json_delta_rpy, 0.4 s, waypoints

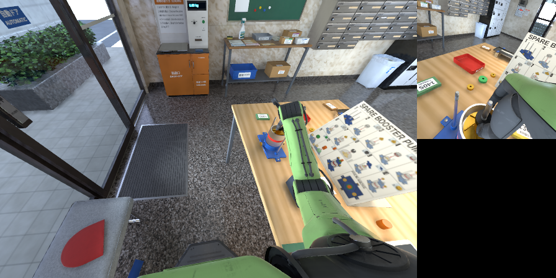R 596 -458 157, 30 6 -95, 21 -98 0, 11, tips 15 29 124, 15 65 126, 7 44 71, -10 40 63. Base. Head -8 48. Camera 128 -11 653, 66 -9 -74, -14 -99 0

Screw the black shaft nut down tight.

{"arm": {"position": {"x": -0.6, "y": -0.6, "z": 0.6}, "grip": 0.00, "thumb": {"thumb_x": 7.0, "thumb_y": 47.0, "thumb_z": -27.0}, "index": {"index_x": 10.9, "index_y": -47.5, "index_z": -29.9}, "middle": {"middle_x": 0.1, "middle_y": 0.1, "middle_z": -5.0}, "ring": {"ring_x": 0.0, "ring_y": 0.2, "ring_z": -4.9}}, "head": {"pan": -0.1, "tilt": 0.1}}
